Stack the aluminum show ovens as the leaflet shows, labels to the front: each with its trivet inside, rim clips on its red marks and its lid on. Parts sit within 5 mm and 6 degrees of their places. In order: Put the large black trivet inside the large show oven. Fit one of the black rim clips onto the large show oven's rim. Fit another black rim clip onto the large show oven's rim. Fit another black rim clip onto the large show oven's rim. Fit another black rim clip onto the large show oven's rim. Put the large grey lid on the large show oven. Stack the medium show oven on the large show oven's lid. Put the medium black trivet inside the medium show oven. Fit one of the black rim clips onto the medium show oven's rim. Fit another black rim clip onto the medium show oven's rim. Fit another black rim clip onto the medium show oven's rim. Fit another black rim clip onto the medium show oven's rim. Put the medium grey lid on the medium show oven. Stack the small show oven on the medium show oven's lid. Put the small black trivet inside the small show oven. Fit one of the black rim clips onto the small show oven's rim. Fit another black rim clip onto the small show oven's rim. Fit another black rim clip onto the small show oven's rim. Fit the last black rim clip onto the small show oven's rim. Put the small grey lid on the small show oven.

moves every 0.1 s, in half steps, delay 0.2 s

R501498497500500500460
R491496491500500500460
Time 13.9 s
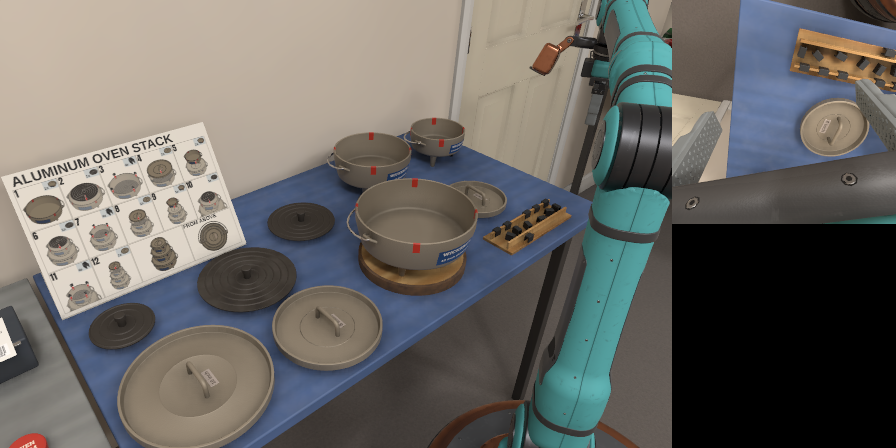C535 R648628544500600500456500410110

R478494482500500500460
R449490465500500500460
R419488446500502500473
R391484429
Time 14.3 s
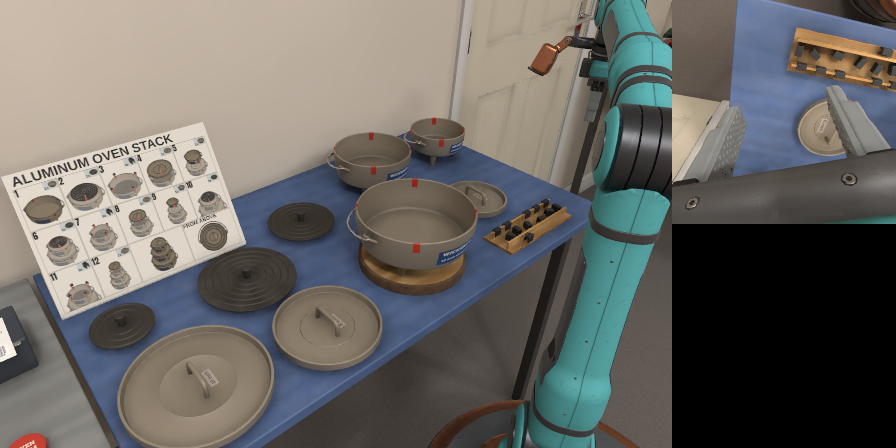C535 R646627543500600500456500410056

R372480419
R364478412501502502500
R361480411501502502500
R360480409
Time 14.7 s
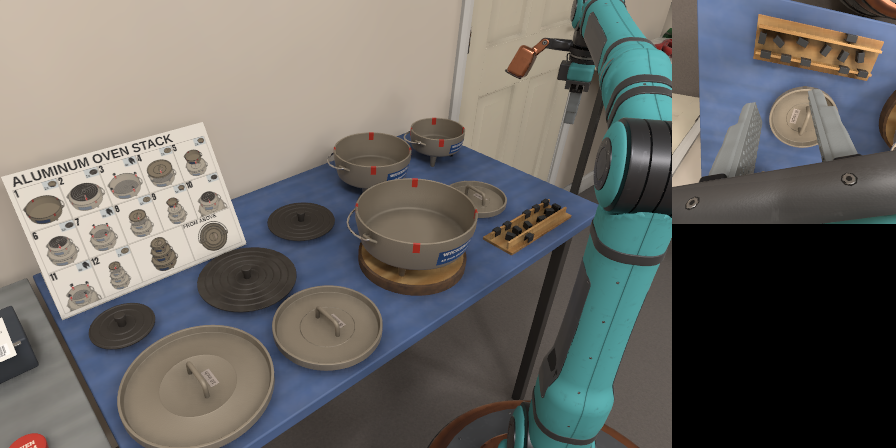C535 R631626534501600500455500411040

R359480410501502502500
R359480410
R359480410499504503500
R365480413
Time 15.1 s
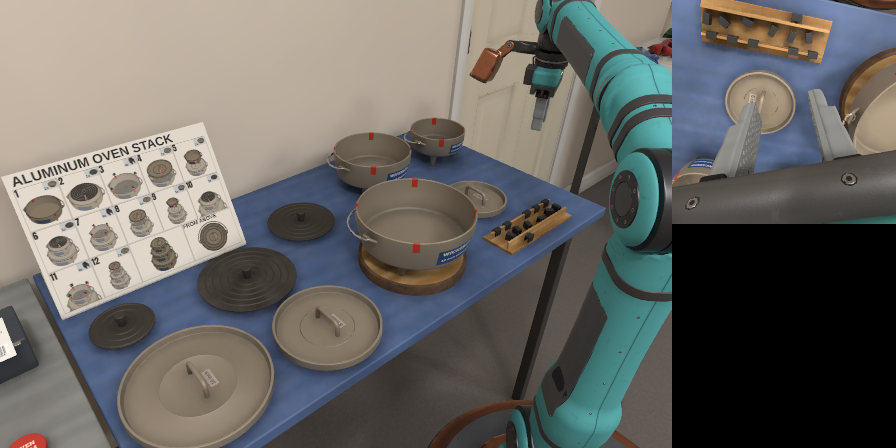C535 R604622517501600500454501411040

R372480419
R392484431
R418488447501502502500
R449492465
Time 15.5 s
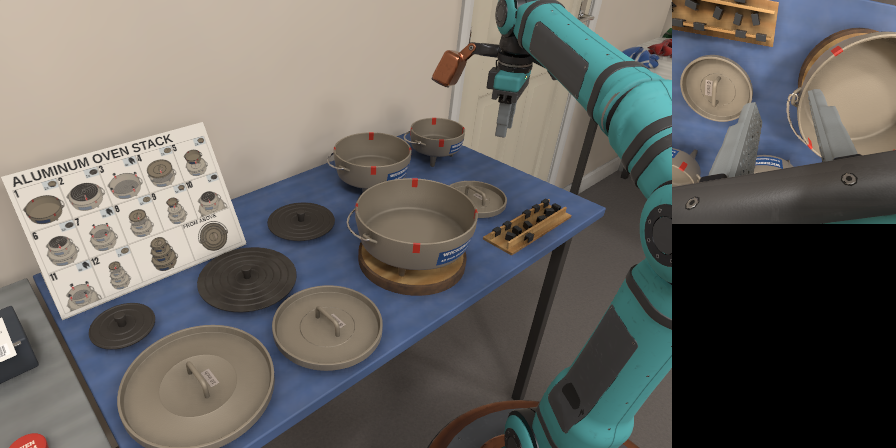C535 R582619503501600500453500412040

hold
hold
hold
hold
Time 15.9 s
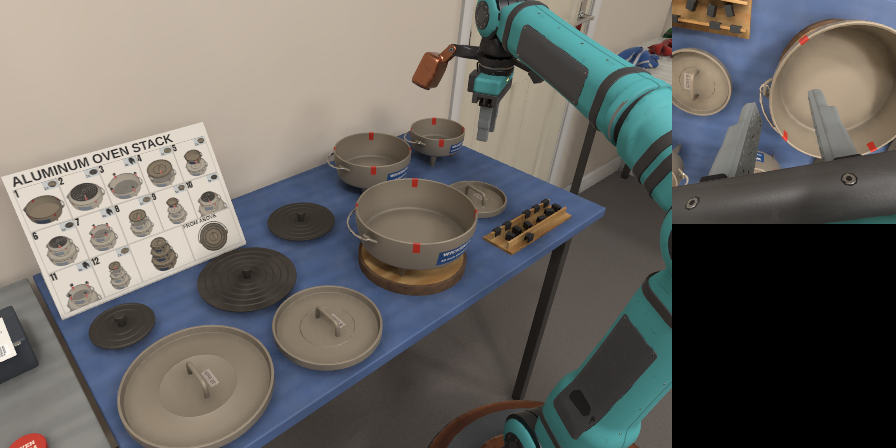C535 R574618497501600501452501412040

hold
hold
R501496497
hold
R503496496
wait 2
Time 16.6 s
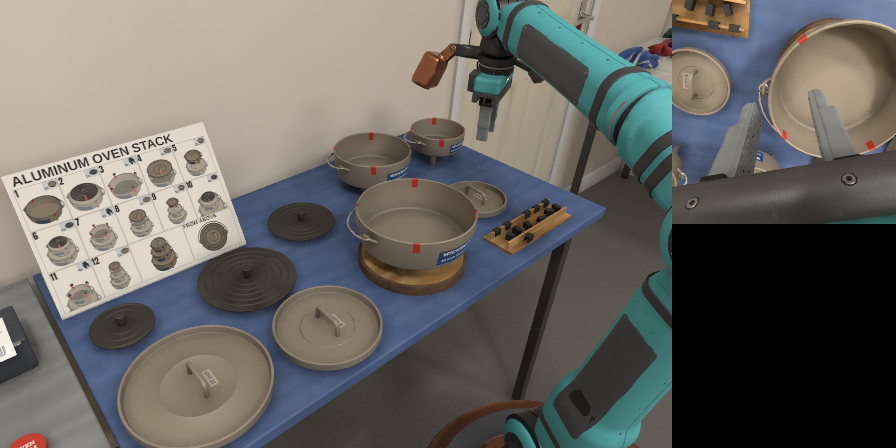C535 R573618497500600500452500412040

R502498499
hold
R492502497
R477510494500502500500
R447524488500504500500
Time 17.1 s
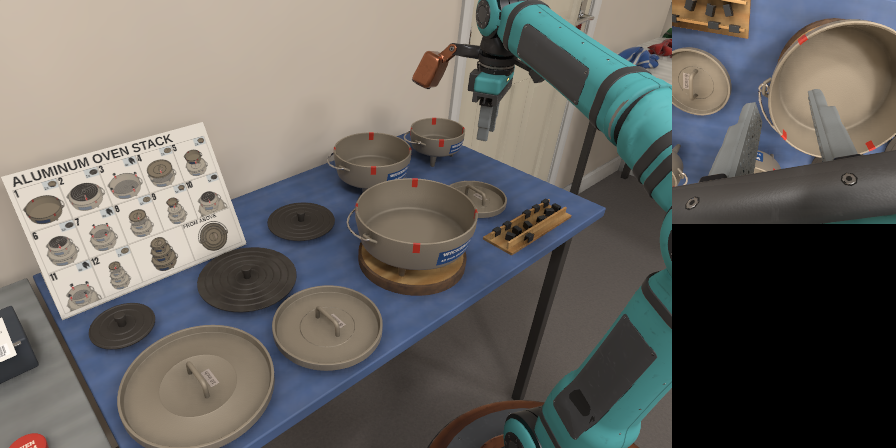C535 R573618497500600500452500412040

R416538484500508500500
R388550478498510501500
R368560474498512501500
R359564472499512503500
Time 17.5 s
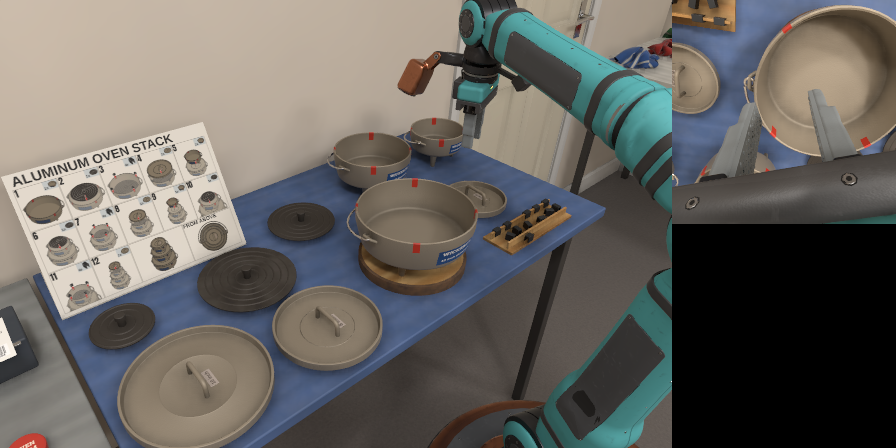C535 R564623495501600500450501414040

R354566472501514502500
R353566471501514502500
R353566471501514502500
R351568472499512503500
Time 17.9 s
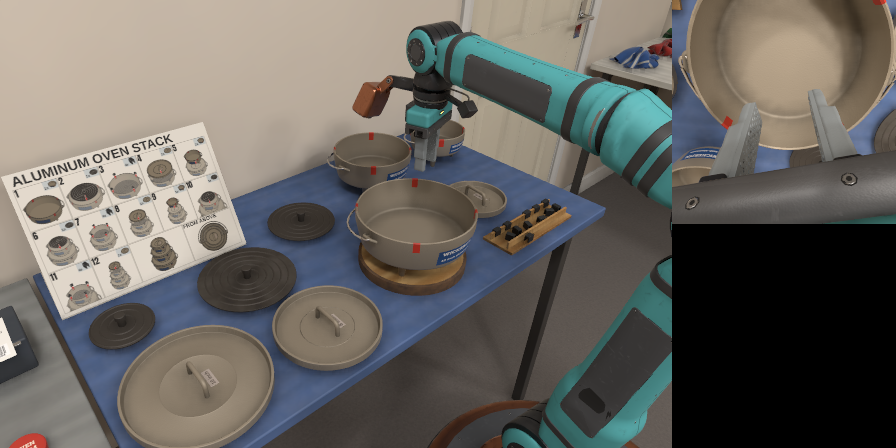C535 R541633491501600500443501418040

R351568472499512503500
R351568472499514503500
R351566472501514502500
R353566471501514502500
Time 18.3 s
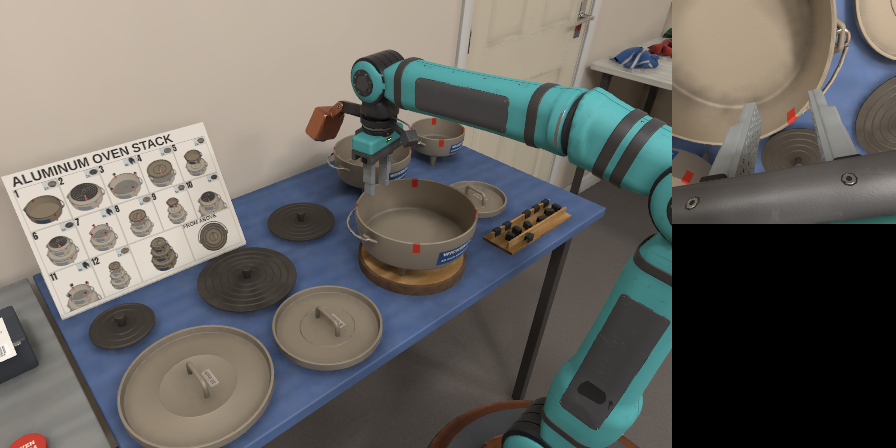C535 R516645486501600500437501422040

R351566472499514503500
R351568472499514503500
R352568473499514503500
R351568472501512502500
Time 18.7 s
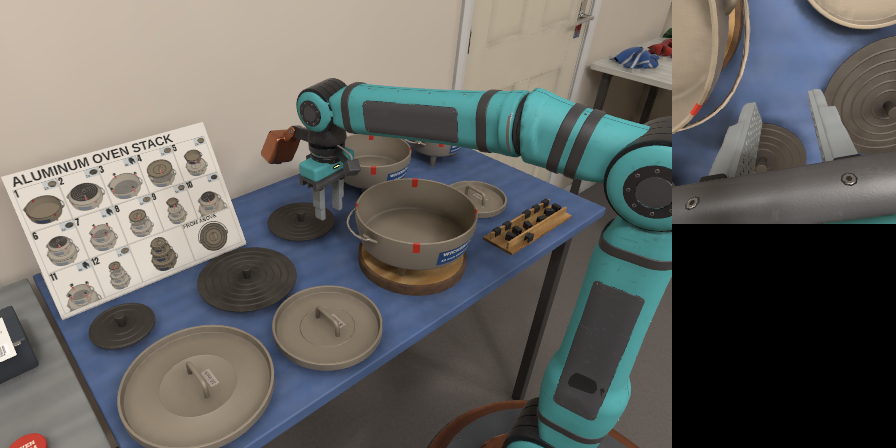C535 R491656481501600500431501427040

R353566471501514502500
R357564473501512502500
R367562475499512503500
R394556480499510503500
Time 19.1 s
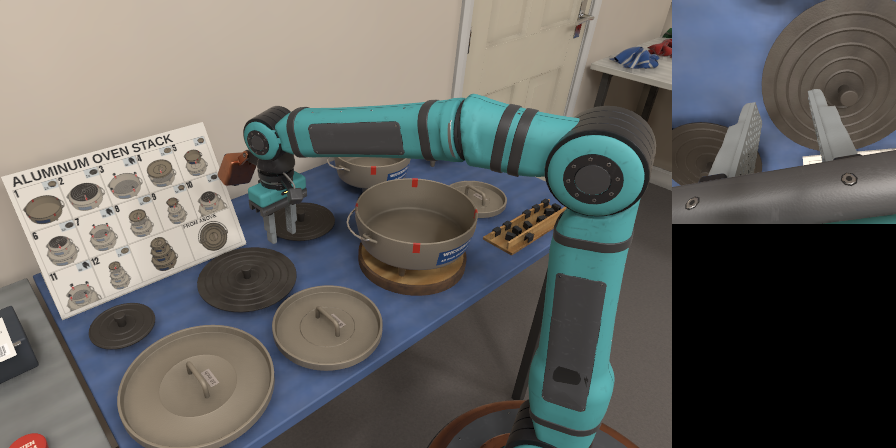C535 R467667477501600500426501433040

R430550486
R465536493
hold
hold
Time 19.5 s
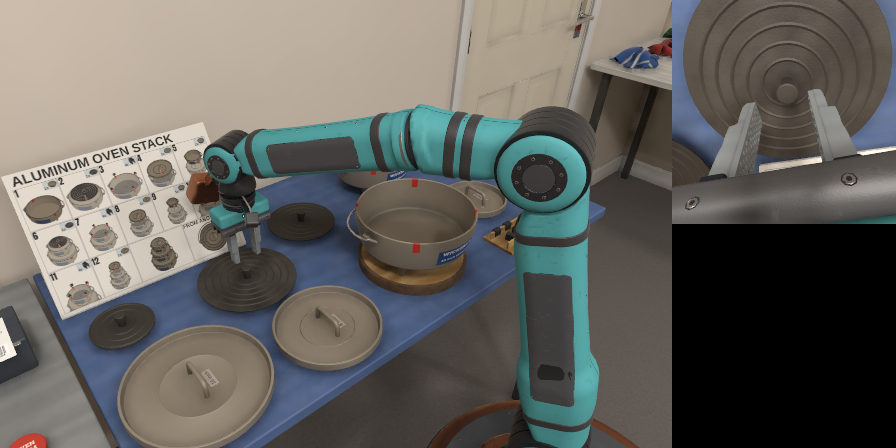C535 R450677473500600500423500437040

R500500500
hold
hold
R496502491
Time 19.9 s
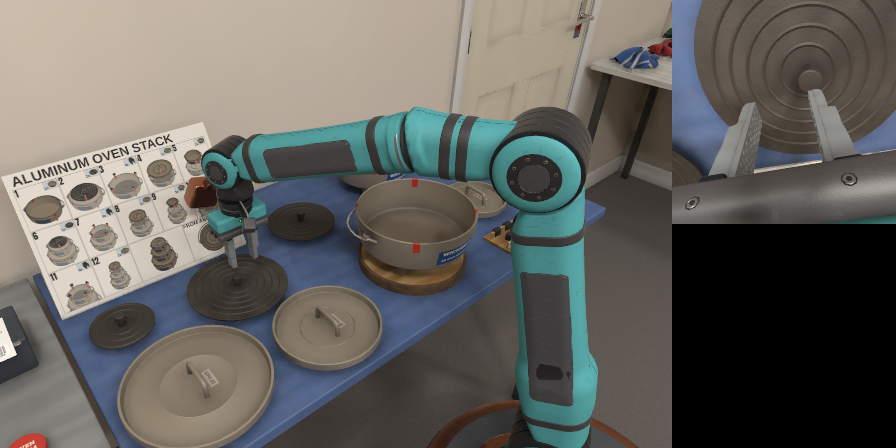C535 R449679473500600500422500437040

R489506483
R484516477
R484524477
R489532483
R496538491
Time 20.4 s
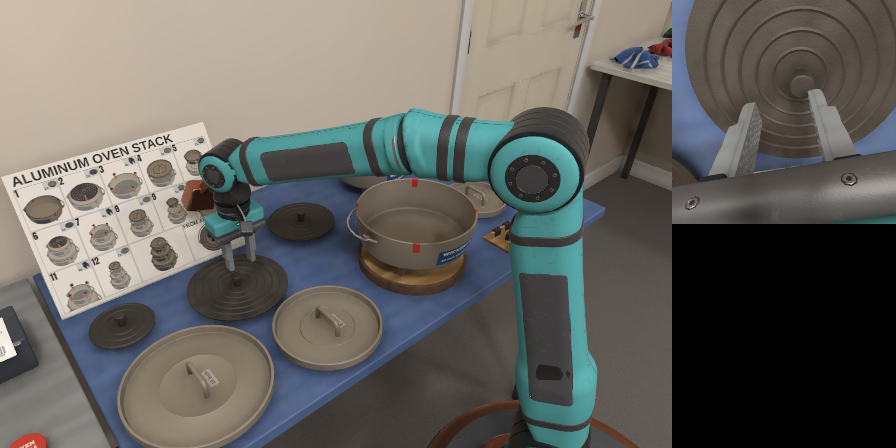C535 R447680471500600500422500437040

R501534497
R504530498
R502518499
R502512499
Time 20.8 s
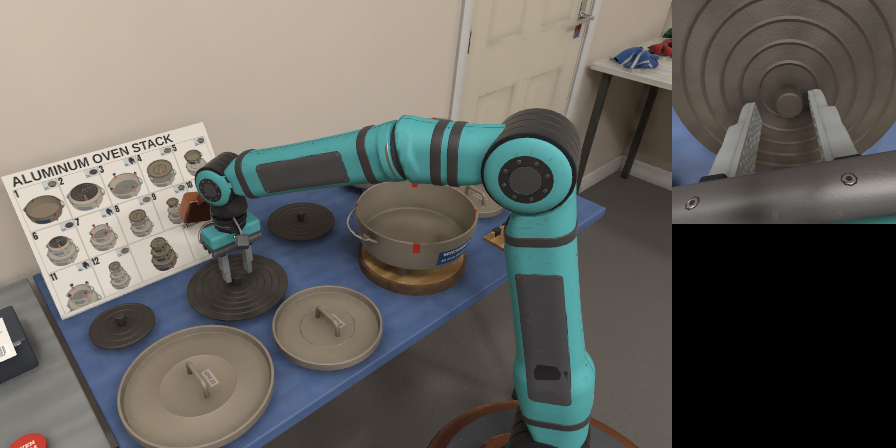C535 R446686469500600500422500437040

hold
hold
hold
R502498499500500500460
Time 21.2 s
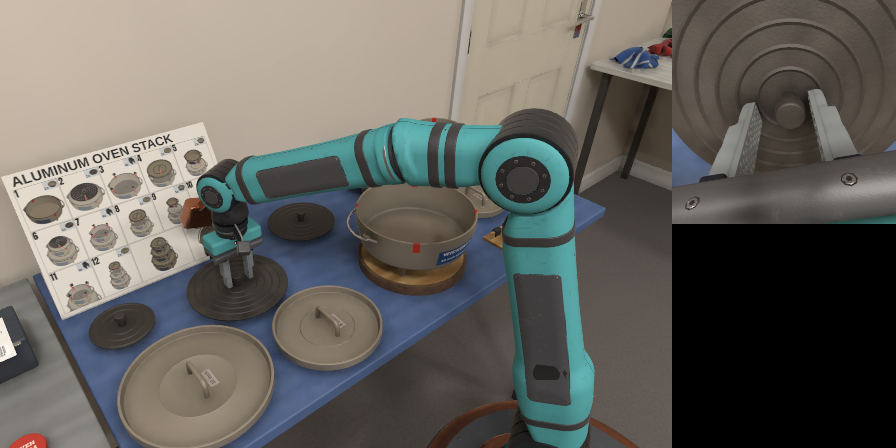C535 R446689469500600500422500437040

hold
hold
hold
hold
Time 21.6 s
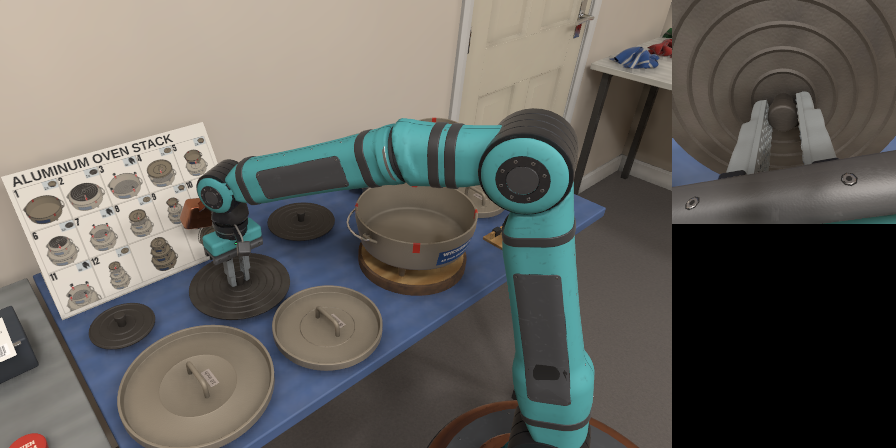C535 R446689469500600500422500437021

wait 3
R502482499
R504460500
R517426503
R535398507
R557378512
R576370518
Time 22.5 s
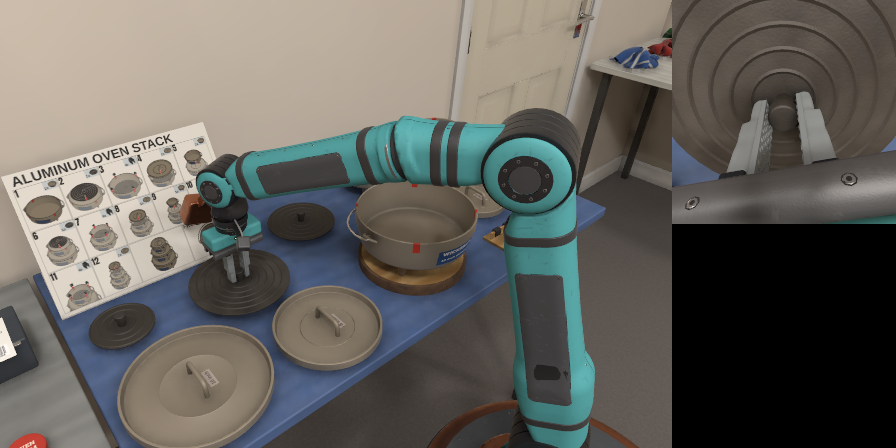C535 R446685469500600500423500437021

R593374520
R606384525
R618398526
R629412529
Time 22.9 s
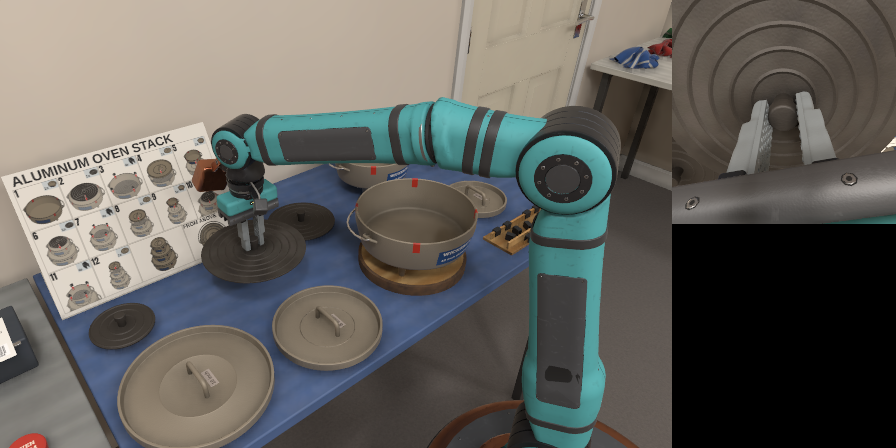C535 R457665472500600500422500437021

R639432531
R646450532
R650470532
R653484533
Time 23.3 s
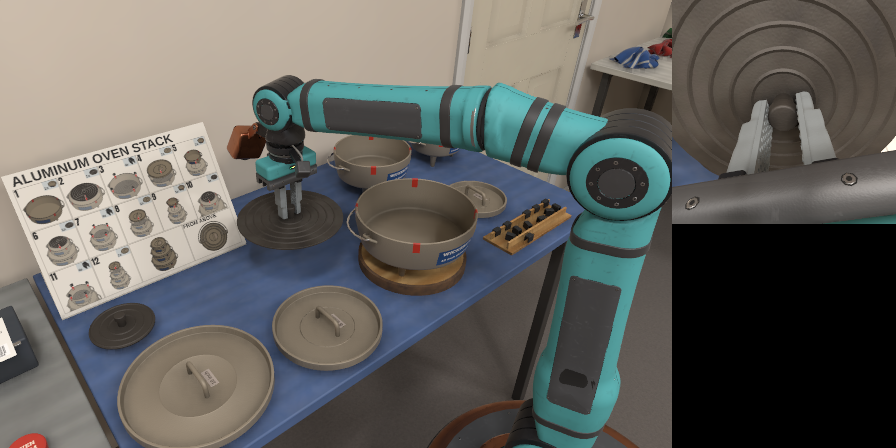C535 R478650477499600500423499437021

R656494534
R656496534
R656496534
R655496532
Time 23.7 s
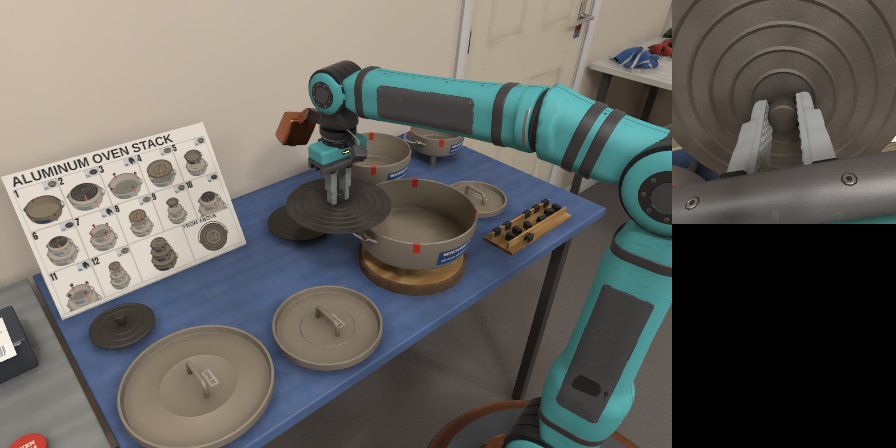C535 R502647483499600500423499437021

R648498531
R635500528
R600512521
R563520513
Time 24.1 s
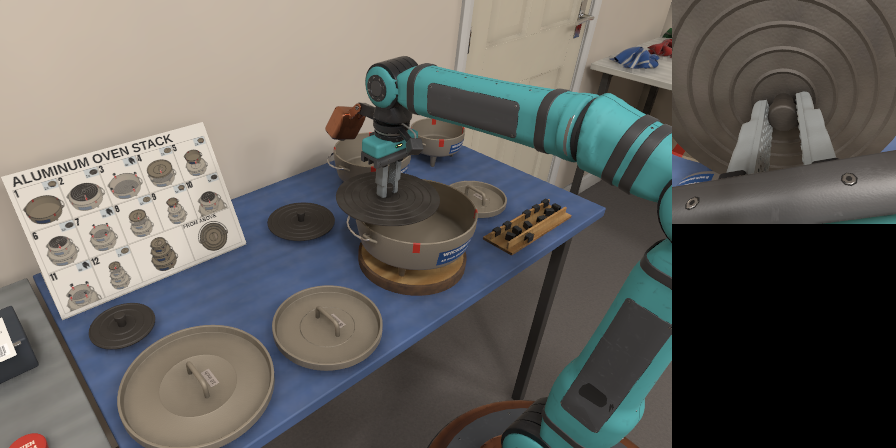C535 R528646489499600500423499437021

R530520505
R510512502
hold
hold
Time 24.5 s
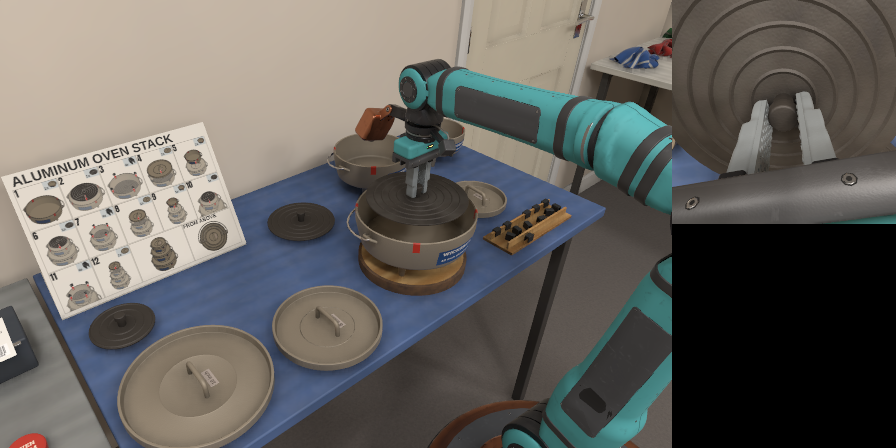C535 R541649492500600500422500437021

hold
R502512499
R502532499
R502558499
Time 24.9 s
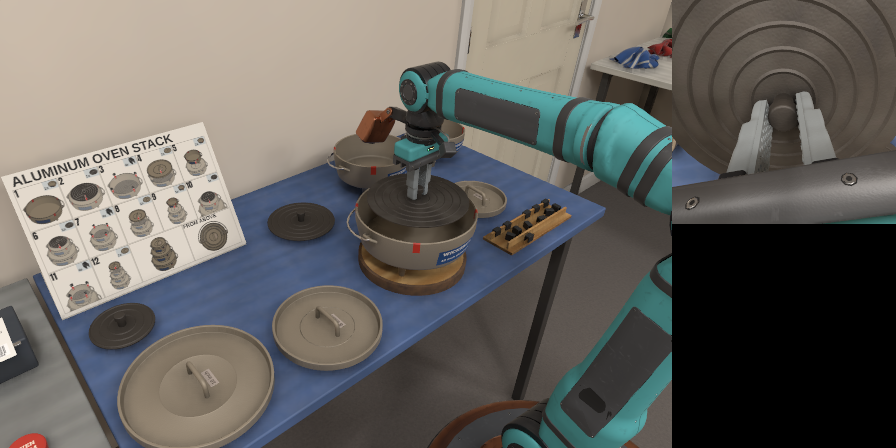C535 R541650492500600500423500437021

R502574499
R502580499
R502574499
R501560497
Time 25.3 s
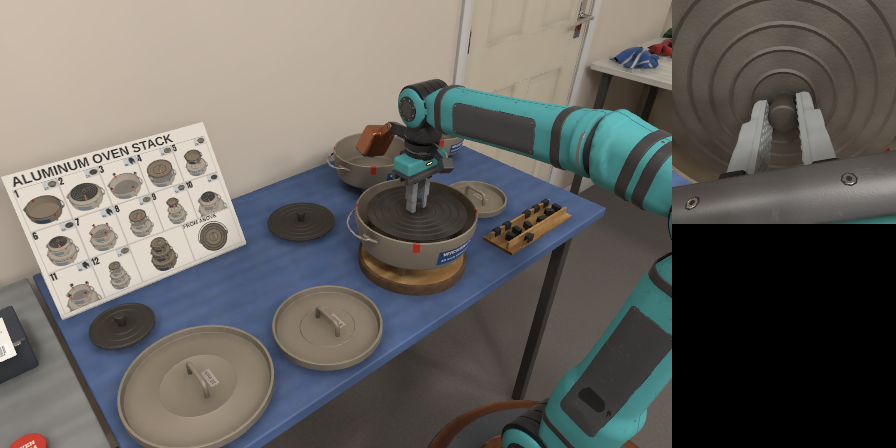C535 R541660492500600500422500437021

R501544497
R501528497
R502516499
hold
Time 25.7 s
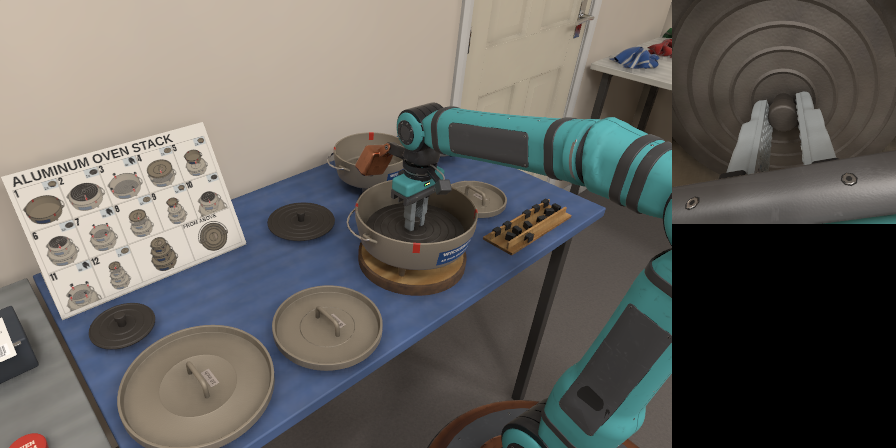C535 R541671492500600500422500437021

R502502499500500500513
hold
hold
hold
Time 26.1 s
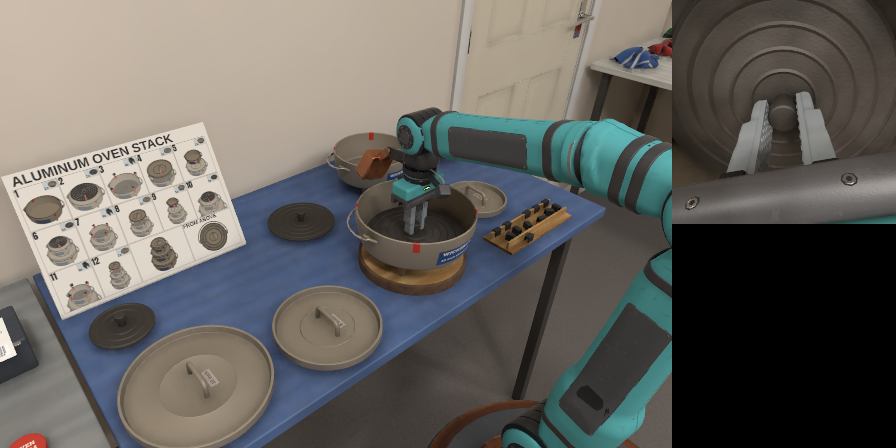C535 R541673492500600500422500437031

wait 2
R501480497
R502458499
R510420502
R526396507500502500500
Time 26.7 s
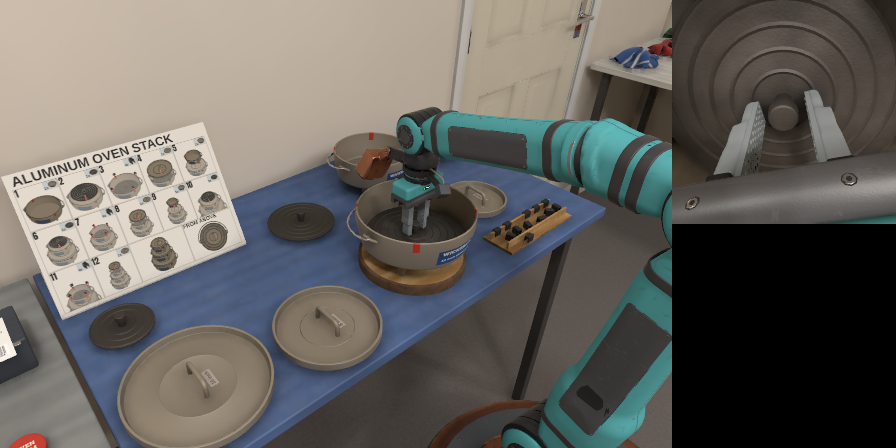C535 R541672492500600500422500437034

R565392519500506500500
R604406533500510500486
R636430544500512500500
R652452549502514499500
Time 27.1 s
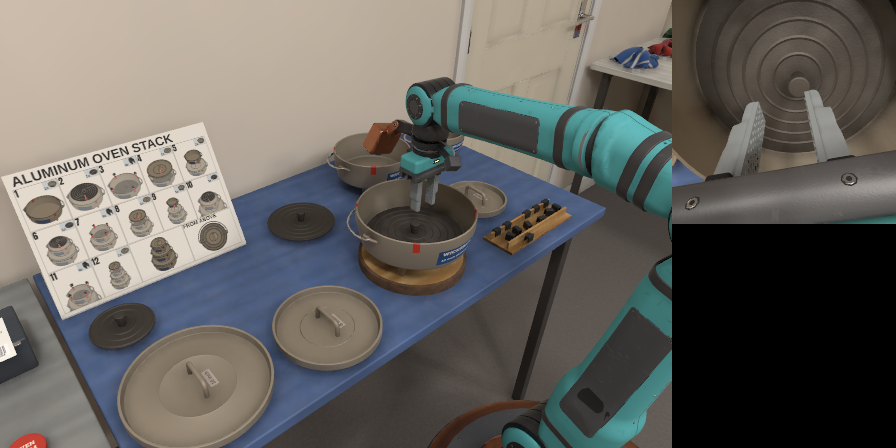C535 R547656494500600500421500438034

R659478550501512497500
R661500549501512497500
R656532547499512498500
R649560546499514498500
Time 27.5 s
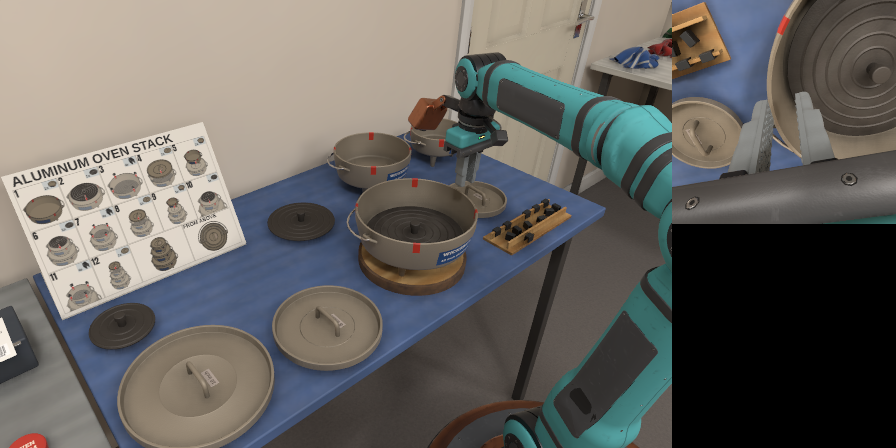C535 R571648502499600500417499444020

R632592541501514497500
R616614536501514497500
R595626529501512497500
R576624522501512497500
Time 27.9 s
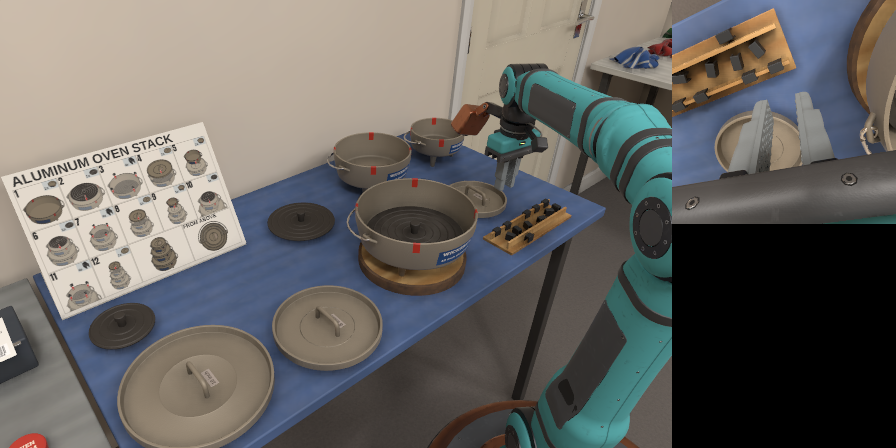C535 R592656510499600500413499450020

R551604512
R530580505
R512546501
hold
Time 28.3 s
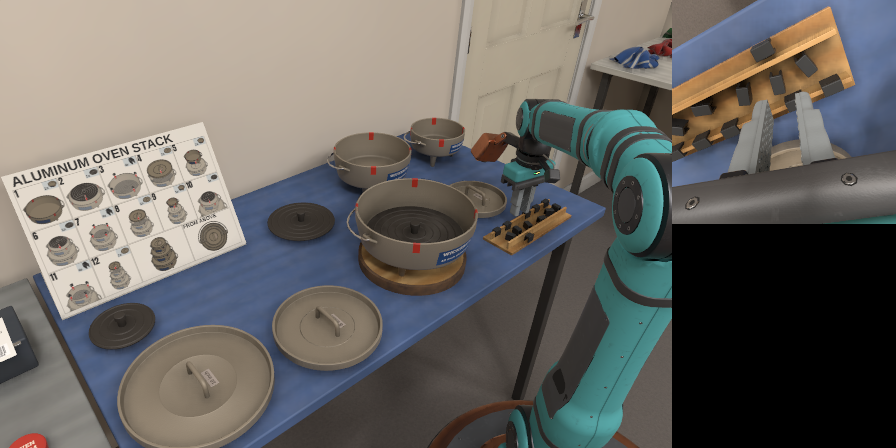C535 R606678514499600500410499456020

R502504499
hold
hold
R502512499
R502524499
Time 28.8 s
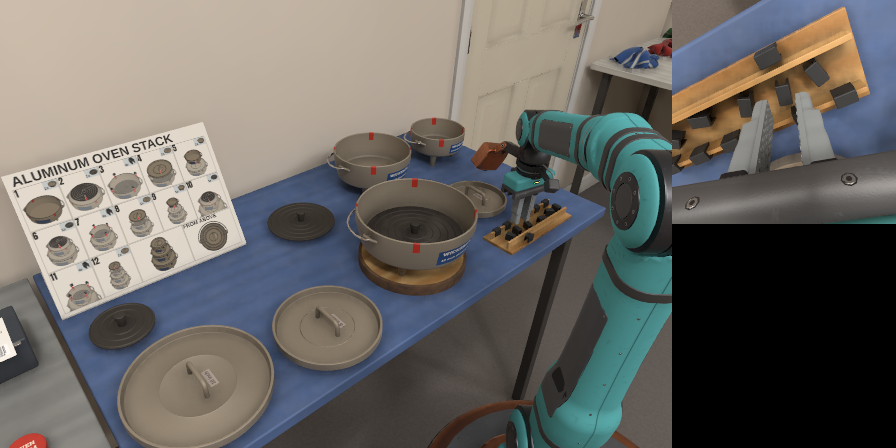C535 R607682515500600500410500456020

R502532499
R501530497
R500522496
R501514497
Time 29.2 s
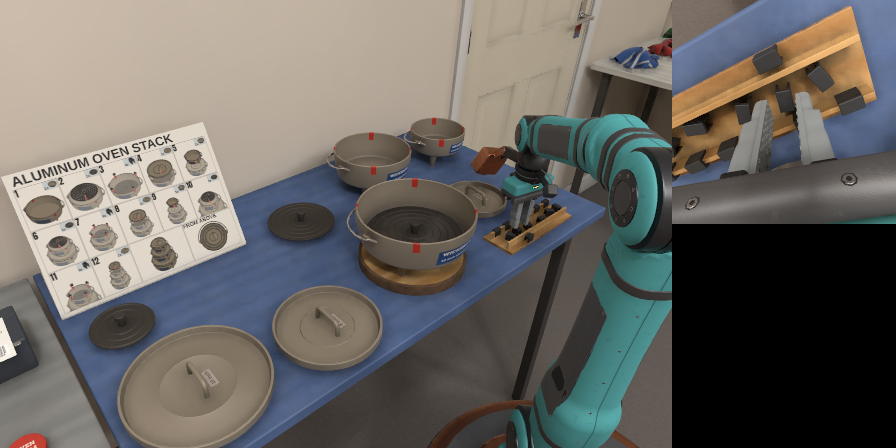C535 R607686515500600500410500456020

hold
hold
hold
R501498497500500500480
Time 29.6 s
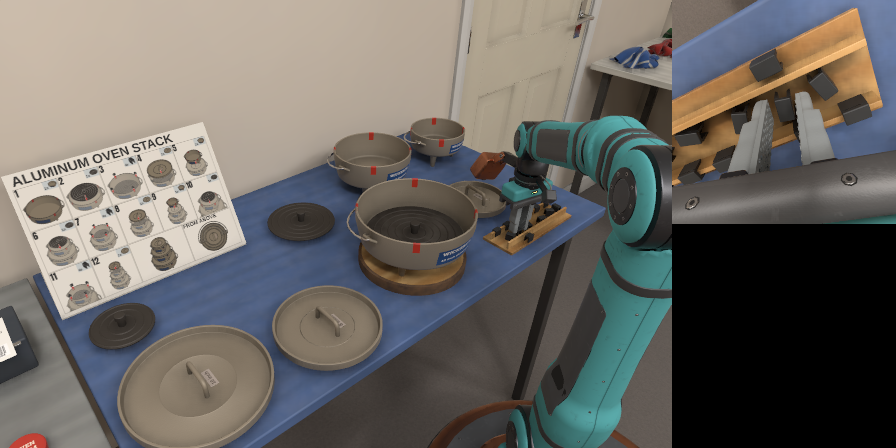C535 R607689515500600500410500456020

hold
hold
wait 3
R501482497
R498462496
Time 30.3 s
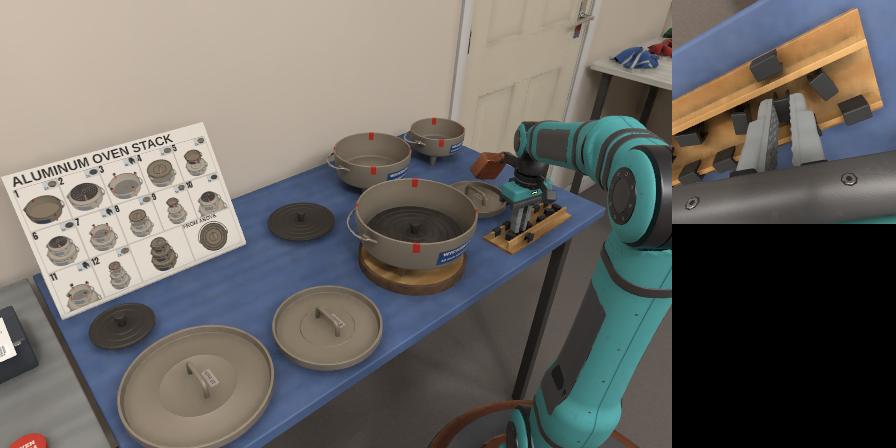C535 R608689515500600500410500456012

R484430495500504500500
R467404492500508500500
R442386487500514500500
R422380483500518500500
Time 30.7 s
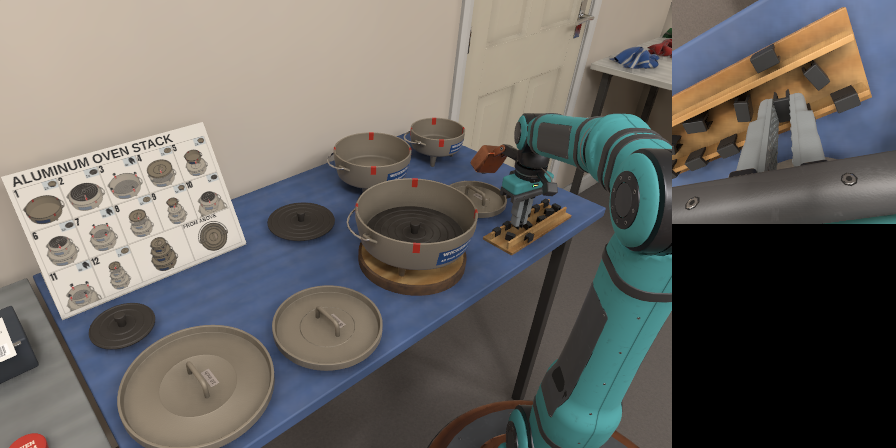C535 R606682514500600500410500457012

R402384480500522500500
R388392478501524502500
R376408475499524503500
R365422472499524503500
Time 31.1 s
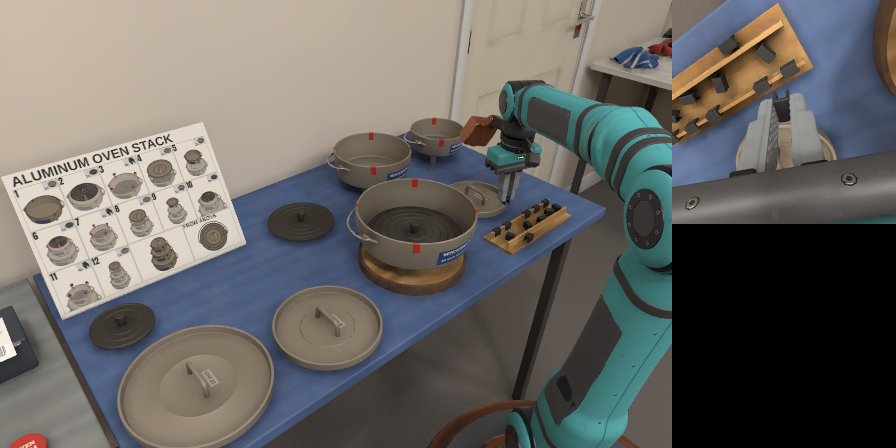C535 R593663512501600500406501467012

R358444471499524503500
R351460470501524502500
R348478469499524503500
R344488471499522503500
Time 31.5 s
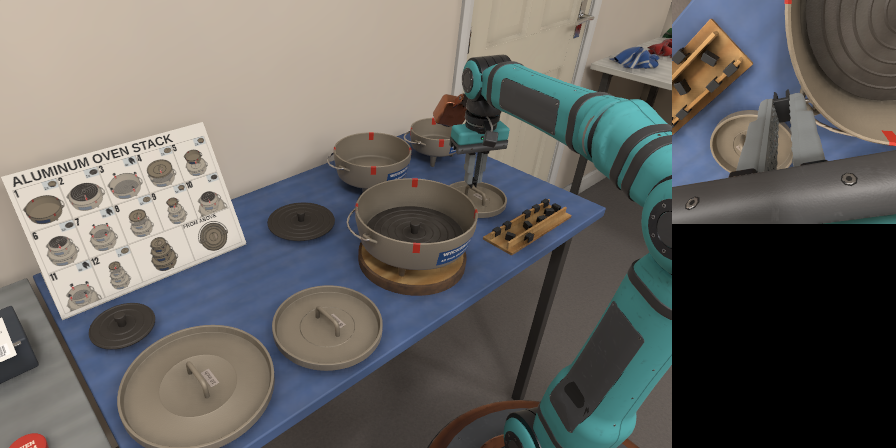C535 R571651507501600500402501480012

R343496469499522503500
R343500469499522503500
R343500469499522503500
R346500470499522503500
